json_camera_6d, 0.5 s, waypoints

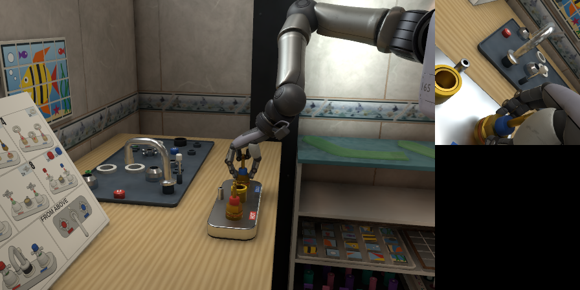R 61 66 945, 0 96 28, -96 -8 28, 22, tips 13 22 104, 20 57 105, 5 57 105, -8 34 50. Base. Camera 396, 1 -96 -29
{"arm": {"position": [0.061, 0.066, 0.945], "rotation": [-0.291, 0.270, -0.918, -0.957, -0.082, 0.280], "gripper": 0.022, "thumb": [0.013, 0.022, 0.104], "index": [0.020, 0.057, 0.105], "middle": [0.005, 0.057, 0.105], "ring": [-0.008, 0.034, 0.050]}, "base": [0.000, 0.000, 0.000]}

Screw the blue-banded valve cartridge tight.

{"arm": {"position": [0.062, 0.067, 0.943], "rotation": [-0.999, -0.020, 0.041, 0.045, -0.288, 0.957], "gripper": 0.007, "thumb": [0.014, 0.040, 0.099], "index": [0.019, 0.049, 0.103], "middle": [0.005, 0.050, 0.102], "ring": [-0.008, 0.035, 0.048]}, "base": [0.000, 0.000, 0.000]}
